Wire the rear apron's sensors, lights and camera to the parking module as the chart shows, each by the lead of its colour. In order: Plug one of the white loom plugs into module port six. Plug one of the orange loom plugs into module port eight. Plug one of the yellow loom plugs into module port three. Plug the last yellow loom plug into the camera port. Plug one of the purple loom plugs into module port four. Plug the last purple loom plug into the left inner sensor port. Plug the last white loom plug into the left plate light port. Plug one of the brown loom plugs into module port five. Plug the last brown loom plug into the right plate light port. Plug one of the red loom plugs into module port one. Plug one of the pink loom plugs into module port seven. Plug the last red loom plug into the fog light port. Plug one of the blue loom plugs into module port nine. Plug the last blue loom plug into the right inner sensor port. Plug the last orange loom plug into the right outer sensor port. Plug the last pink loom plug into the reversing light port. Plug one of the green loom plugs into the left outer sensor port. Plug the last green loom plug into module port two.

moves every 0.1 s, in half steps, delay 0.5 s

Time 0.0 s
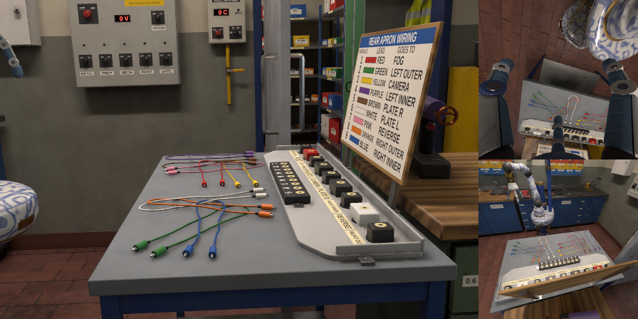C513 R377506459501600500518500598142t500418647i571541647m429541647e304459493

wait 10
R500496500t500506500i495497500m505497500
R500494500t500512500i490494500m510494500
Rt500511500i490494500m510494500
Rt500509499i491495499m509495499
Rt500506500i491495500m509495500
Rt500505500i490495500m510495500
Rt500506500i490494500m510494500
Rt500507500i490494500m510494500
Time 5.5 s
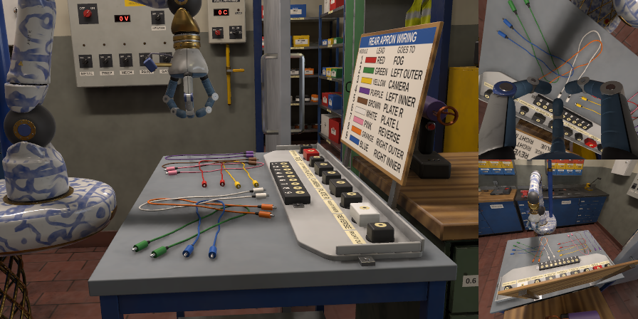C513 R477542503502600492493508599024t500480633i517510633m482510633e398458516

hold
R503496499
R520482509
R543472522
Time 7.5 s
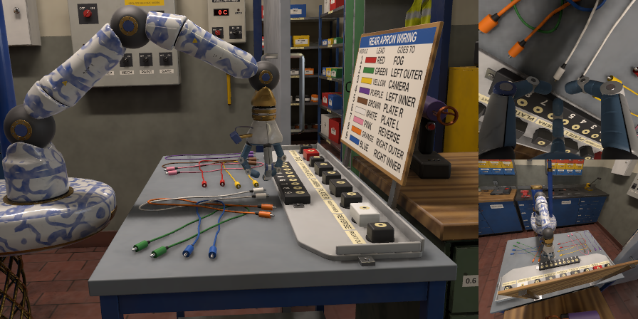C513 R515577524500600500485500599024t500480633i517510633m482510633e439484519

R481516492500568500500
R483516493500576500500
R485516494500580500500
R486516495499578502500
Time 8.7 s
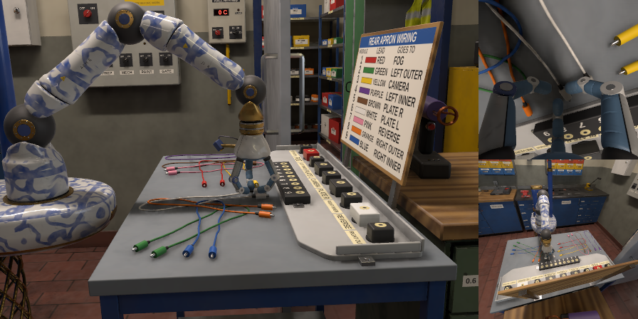C513 R507587521500600500581500558024t500480633i517510633m482510633e437482525

hold
R500504500
R500508500
R500508500
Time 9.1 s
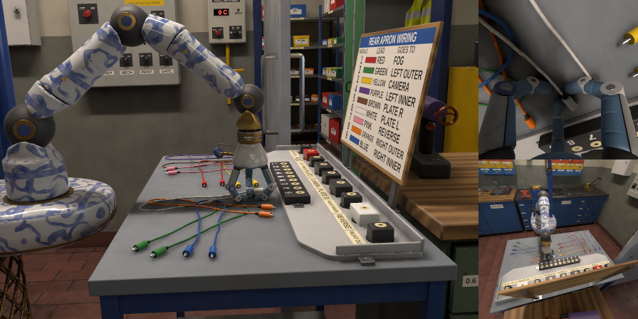C513 R506590521500600500583499556024t500480633i517510633m482510633e438483525

Rm500501501
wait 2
R500506500
R500504500t500502501i498499501m502500501
R500502500t500504501i496498501m504499501
Rm504498500
Rt500504500i496498500m504498500
Rt500504500i496498500m504498500
Rt500504500i496498500m504498500
Rt500504500i500501500m504498500
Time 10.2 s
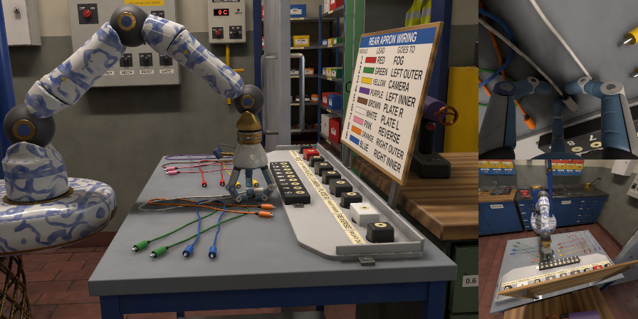C513 R506591521501600500583499556022t500482632i517509632m483509632e438483525

Rt500504500i501500500m504498500
Rt500504500m504498500
Rt500504500m504498500
Rt500505500m504498500
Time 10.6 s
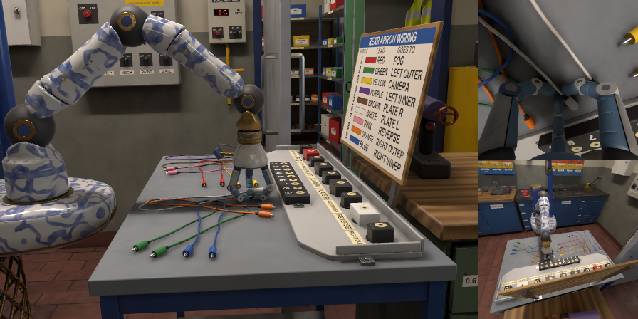C513 R506591521501600500583499556011t500487632i512507633m488507632e438483525

Rt500505500m499500500
Rt500505500
Rt500505500
Rt500505500
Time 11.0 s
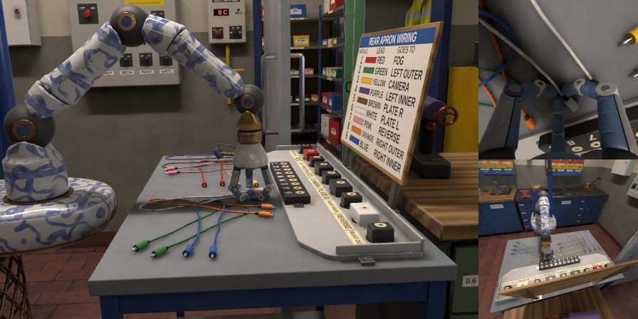C513 R506591521501600500583499556006t500491632i512507632m492505632e438483525

Rt500502498i497497498m503497498
Rt500502497i495496497m505496497
R499500502
R499492502t500503498
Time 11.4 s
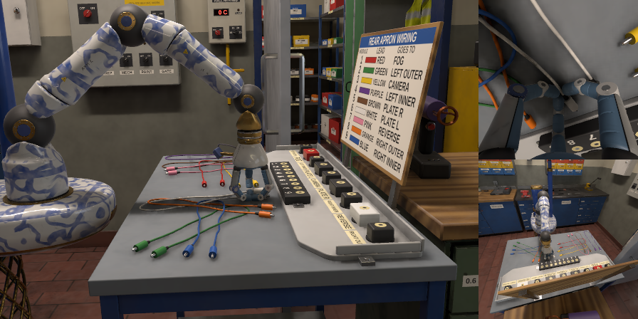C513 R506590521501600500583499556004t500495633i513508633m492505633e438483525

R500482500
R500476500
R500468500
R500464500
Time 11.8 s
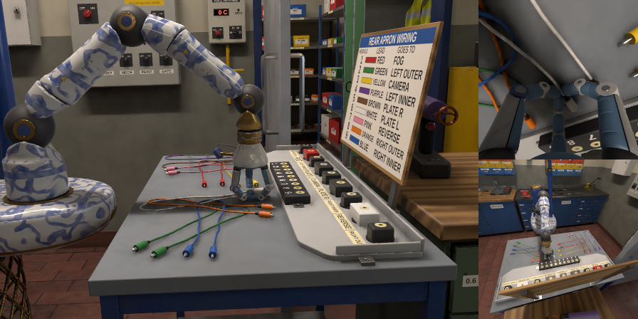C513 R506591521501600500583499556003t500495633i512507632m492505633e438483525

R500476500
hold
hold
hold
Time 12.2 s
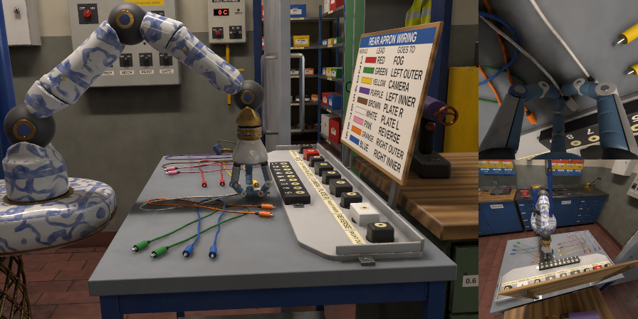C513 R506587521501600500583499556003t500495633i512507633m492505633e436481525

hold
R503466499e490490508
R504432501498498499500
R505422506491484496500
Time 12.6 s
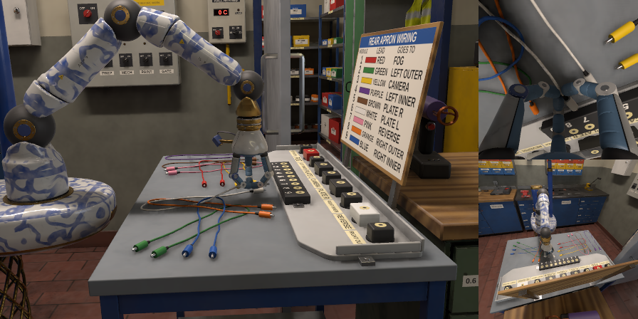C513 R506583521501600500583499556003t500495633i512507633m492505633e435480525

R512430508480466494500
R520438514471448492500
R525448517464436492500
R531458521456430497500
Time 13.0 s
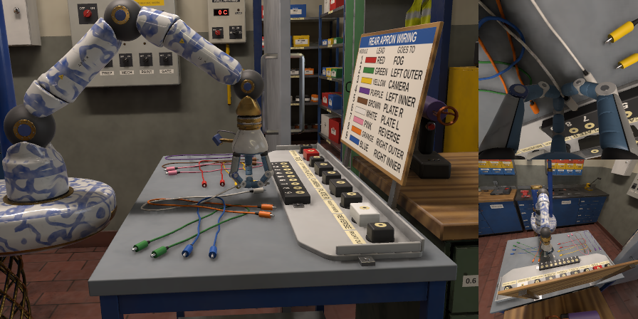C513 R506578521501600500583499556003t500495633i512507633m492505633e432478526

R536468522451428501500
R541478525448430506500
R542484524447432510500
R544490525444434515500
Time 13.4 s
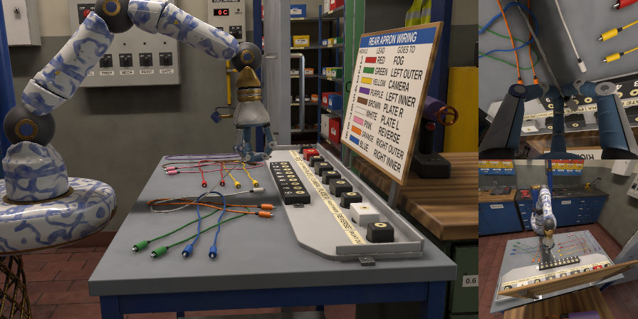C513 R510563523508599485563507577003t500495633i512507633m492505633e427474531

R544492525442438518500
R548492525439444522500
R551490525440448524500
R552492523446456526500
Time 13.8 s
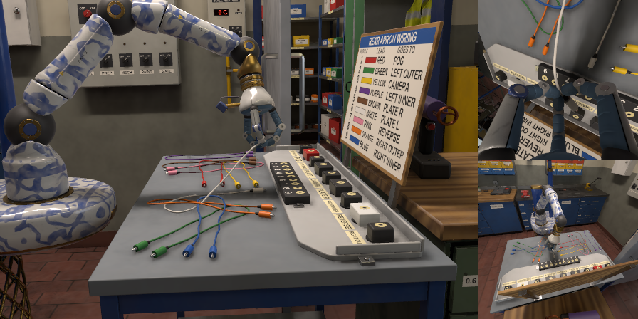C513 R518556527521588458516539591003t500495633i512507633m492505633e428478540

R552494516455468523500
R550514498468480515500
R542536478481488506500
R515546460492494502500
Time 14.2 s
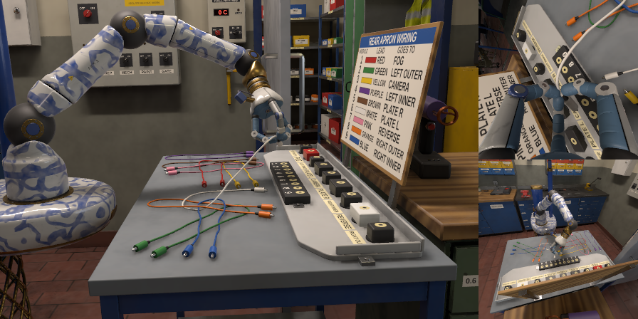C513 R528553532533569435471573562003t500495633i512507633m492505633e434489550

R488546453
R478540461
R482528473
R490514486i497498498
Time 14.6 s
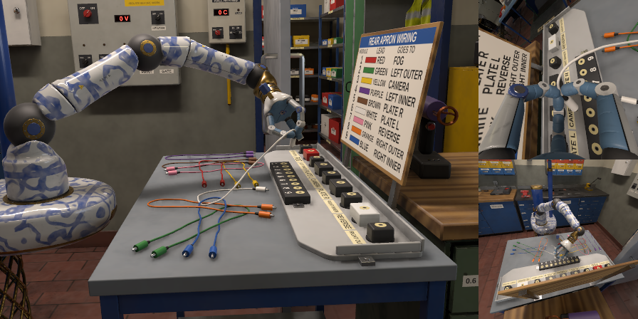C513 R539554533538554425449580531003t500495633i512507633m492505633e441503554

R496504495
hold
hold
R495510514
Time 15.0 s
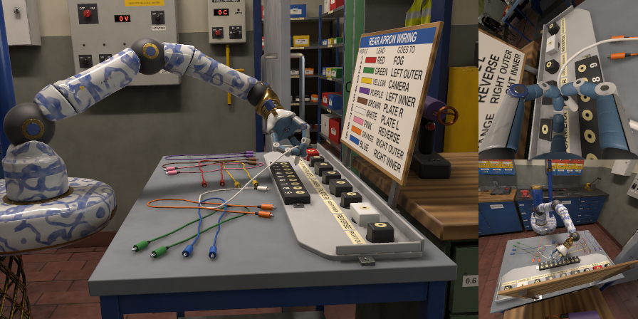C513 R538563525540552424448581528003t500495633i512507633m492505633e440500553

R495522525
R498526521
R504524508
R509522501
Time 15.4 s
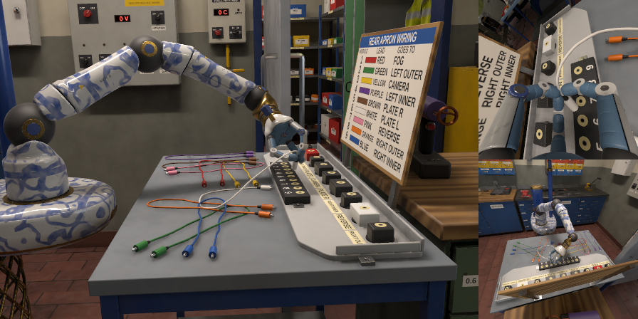C513 R537564523540552424448581529003t500495633i512507633m492505633e440499553

R507522500502500501500
R504512505508500503500
R499502509514500507500
R494496513521500512500
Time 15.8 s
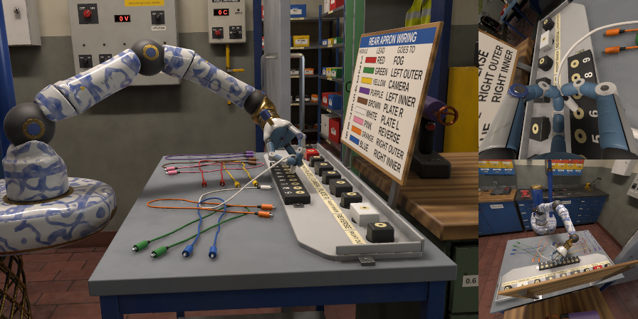C513 R537569527539552424448581529003t500495633i512507633m492505633e441503555

R492494519527500514500t500503498
R490494522529500515500
R490494522529500515500
R490496518527500514500
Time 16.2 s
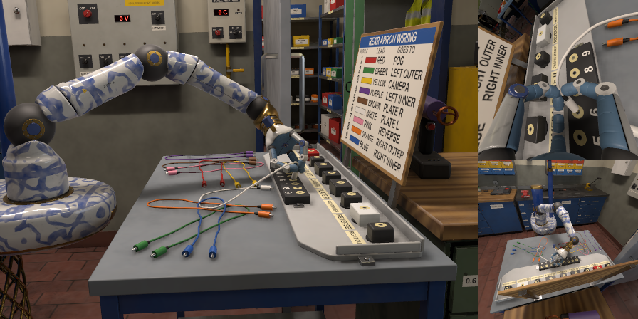C513 R538572528538555426447579532003t500495633i512507633m492505633e442504553

R493496514524500511500
R496498509514500507500
hold
R500500500502500501500
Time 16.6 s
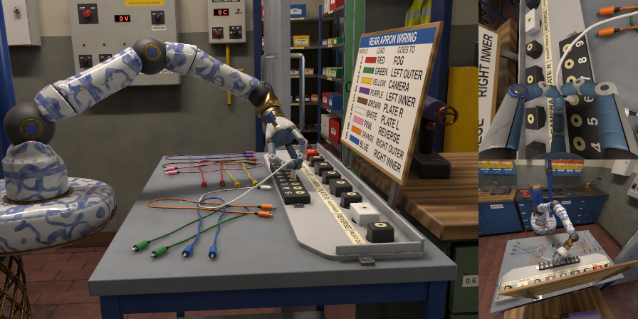C513 R536572532532572438440566545003t500495633i512506632m492505633e443499547

hold
Rt500504498i496498498
R500506500t500505496i494497496m506495495
R500514500m507495495
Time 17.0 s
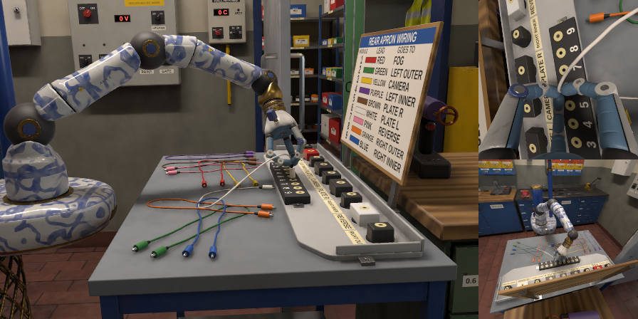C513 R535571535527582449435554554003t500495633i512506632m492505633e443497543

R502518501t500504497i495498497m505496496
R504522501
R505524496
R506524492
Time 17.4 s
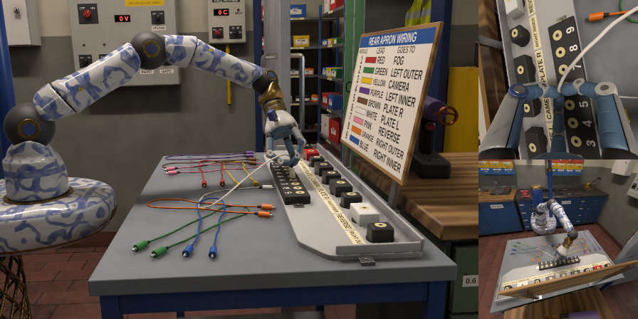C513 R535571535527582450435554554002t500495633i512506632m492505633e444498543

R498522492
R495522494
R492522497
R492522502t500506499
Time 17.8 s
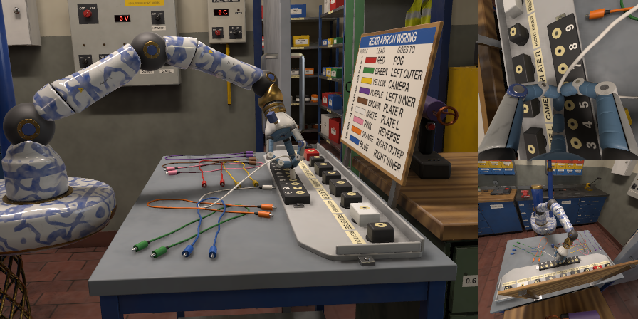C513 R535574535527582449435554554002t500494632i512505631m493505632e444499543

R498522503
R501522503
R503522499
R502522497
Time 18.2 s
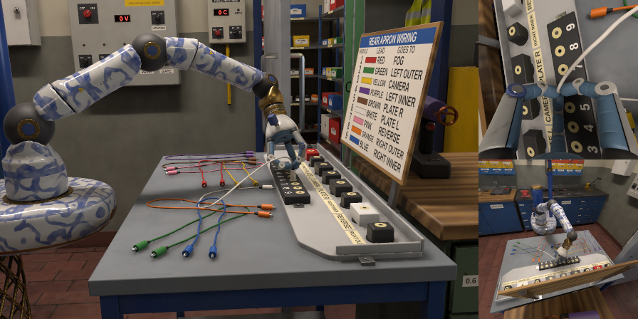C513 R535574535527582450436554554003t500493631i512505631m493504632e444498543

R501522496
hold
hold
R498510499
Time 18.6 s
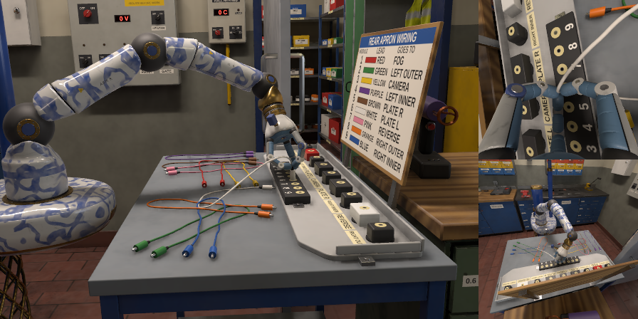C513 R535574535527582449436554554003t500493631i512505631m493504632e444499543

R498498499
R498496499
R498496499
Rt500500499i498499499m501498498
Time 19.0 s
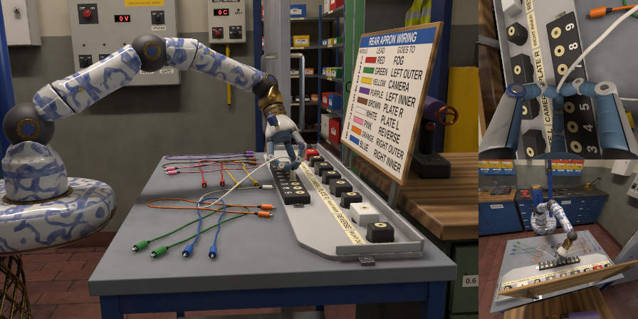C513 R535574535527582450436554554003t500493631i512505631m493504632e444499543

Rt500491500i503501500m495502499
Rt500486500i506503500m490504499
Rt500486500i506504500m491505500
Rt500492500i504503501
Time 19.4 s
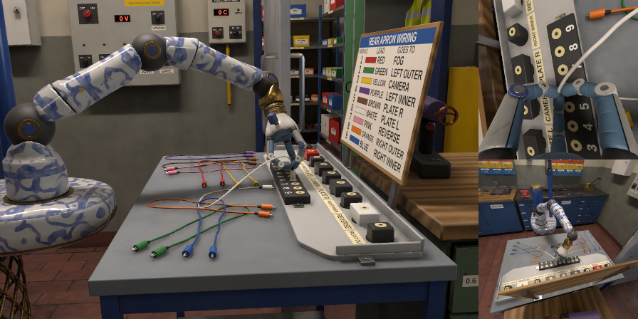C513 R535573535526582450435554554002t500495633i511507632m493505633e444498543

Rt500498500
hold
hold
hold
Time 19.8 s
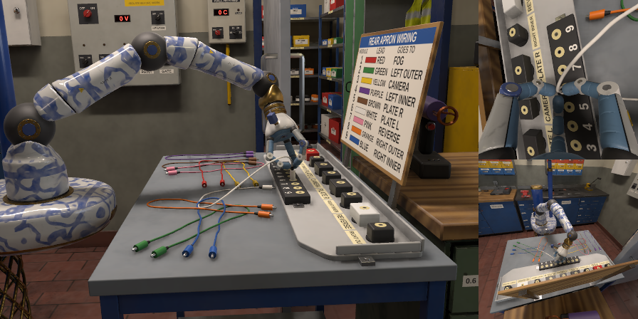C513 R535573535526582449435554554019t500482633i516509632m485508632e444498543

R498496503
R486480517
R467464534
R442458553
R426464563
R423474564
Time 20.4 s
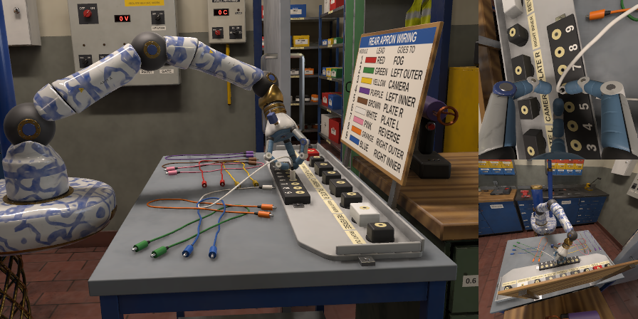C513 R535573535527582449435554554024t500480633i518510633m483510632e444498543

R433482556e455470527
R460492533e475486519
hold
hold
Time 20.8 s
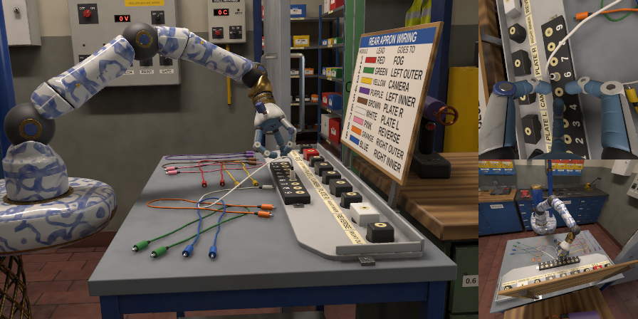C513 R524565545527582450435554554024t500480633i518510633m483510632e435489546

hold
R493492471
R488488439503504499500
R490490411512514496500
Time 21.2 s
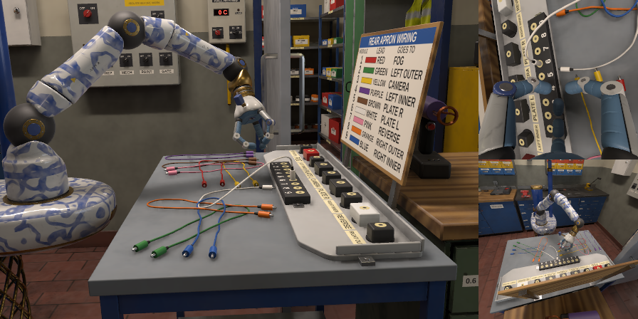C513 R514563553527582450435554554024t500480633i518510633m483510632e429484550

R499496395523528494500
R504500387538544494500
R504504387547558495500
R504506387550568498500
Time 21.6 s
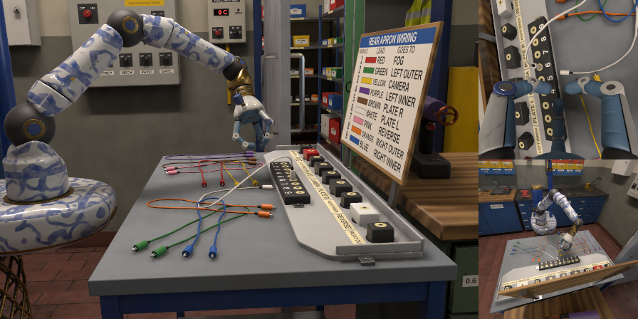C513 R513562547526582450436554555024t500480633i518510633m483510632e428481547

R506508385550572501500
R506516388543568505500
R506524395536560508500
R505538411526544508500
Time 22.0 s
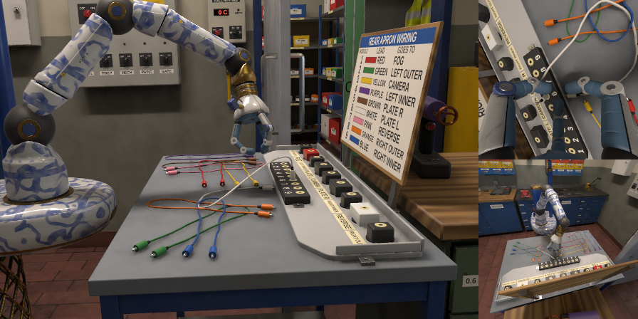C513 R513562524517592466460538583024t500480633i518510633m483510632e428475531

R504546427515528506500
R502548455507514505500
R500544478
R500526493
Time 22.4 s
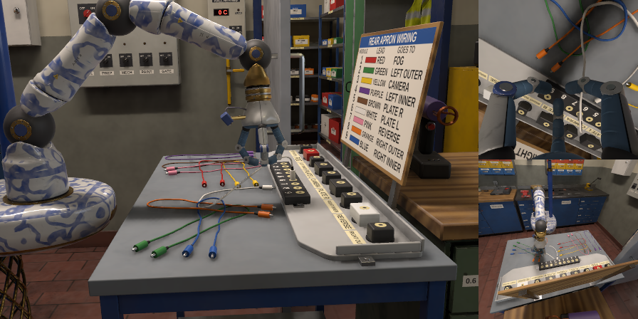C513 R514566500503600492507507599024t500480633i518510633m483510632e435479514

hold
hold
R499500502
hold
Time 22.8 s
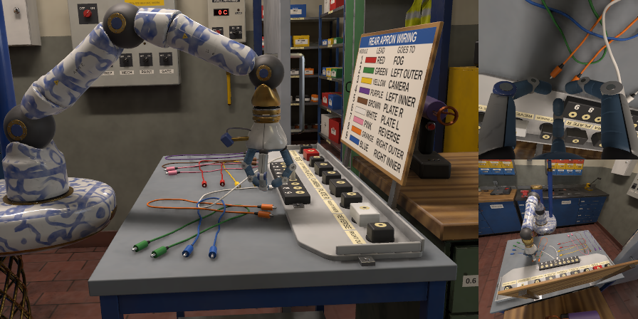C513 R514576490499600500520500598024t500480633i518510633m483510632e440486506

R502498504
R505490528501500498500
R510486553
R512496557
R510512546
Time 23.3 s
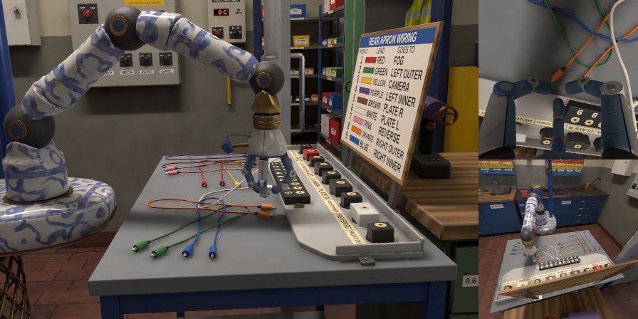C513 R514577489499600499520501598024t500480633i518510633m483510632e440486506

R505514525
hold
hold
hold
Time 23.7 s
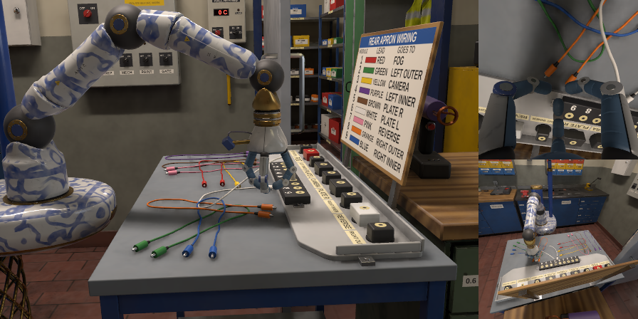C513 R516575497500600500520500598024t500480633i518510633m483510632e440486510

R482518505501494498500
R466540508501490498500
R462550506500490500500e493492507
R471550504500490500500
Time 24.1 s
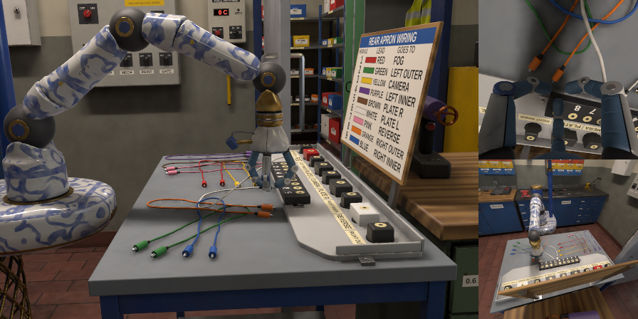C513 R517577501500600500520500598024t500480633i518510633m483510632e441486511

R483542503
R490530500
R497516501
hold
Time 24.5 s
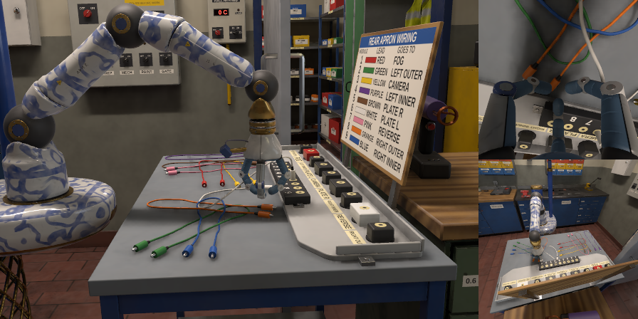C513 R511585502501600500514500599024t500480633i518510633m483510632e439484512

Rm500500501
Rt500499501
hold
R498504499m499500501
